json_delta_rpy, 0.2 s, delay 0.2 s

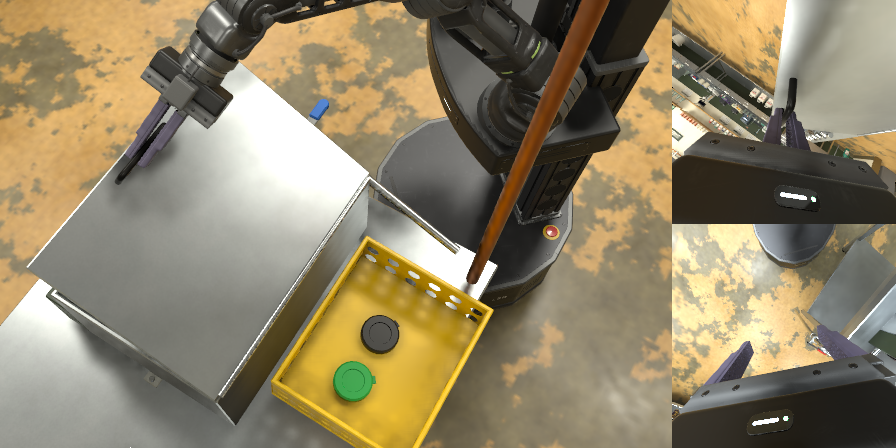R 549 -199 1067, 0 0 -100, 0 100 0, 110. L 751 290 1286, 73 36 -58, -65 65 -41, 10. Camera 592 862 2167, -8 -41 -91, -97 23 -1

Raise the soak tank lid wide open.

{"left": {"position": {"x": -25.2, "y": 26.0, "z": 29.6}, "rotation": {"roll": -0.7, "pitch": -0.7, "yaw": 0.0}, "grip": 0.00}}
